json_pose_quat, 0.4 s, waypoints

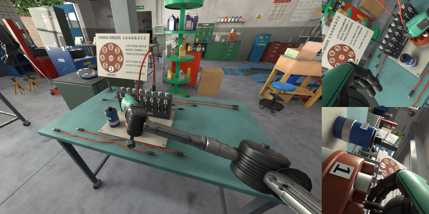R 631 107 947, 88 -32 -35, 38 92 12, 7, tips 9 37 123, 24 58 125, 7 60 126, -10 41 57, -21 41 51. L 458 387 1181, 13 26 -96, -85 53 3, 24, tips 15 -27 124, 24 -66 125, 6 -66 125, -10 -40 66, -22 -39 59. Base. Head 0 22. Camera 188 0 1233, 82 0 -57, 0 -100 0
{"right": {"position": [0.631, 0.107, 0.947], "rotation": [0.568, 0.192, 0.798, -0.064], "gripper": 0.007, "thumb": [0.009, 0.037, 0.123], "index": [0.024, 0.058, 0.125], "middle": [0.007, 0.060, 0.126], "ring": [-0.010, 0.041, 0.057], "little": [-0.021, 0.041, 0.051]}, "left": {"position": [0.458, 0.387, 1.181], "rotation": [0.124, -0.476, 0.866, 0.084], "gripper": 0.024, "thumb": [0.015, -0.027, 0.124], "index": [0.024, -0.066, 0.125], "middle": [0.006, -0.066, 0.125], "ring": [-0.010, -0.040, 0.066], "little": [-0.022, -0.039, 0.059]}, "base": [0.000, 0.000, 0.000], "head": [0.001, 0.385]}

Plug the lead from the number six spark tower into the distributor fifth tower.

{"right": {"position": [0.631, 0.104, 0.938], "rotation": [0.564, 0.213, 0.797, -0.036], "gripper": 0.000, "thumb": [0.020, 0.067, 0.108], "index": [0.021, 0.041, 0.118], "middle": [0.005, 0.042, 0.117], "ring": [-0.010, 0.043, 0.056]}, "left": {"position": [0.460, 0.387, 1.181], "rotation": [0.123, -0.476, 0.867, 0.085], "little": [-0.021, -0.039, 0.059]}}
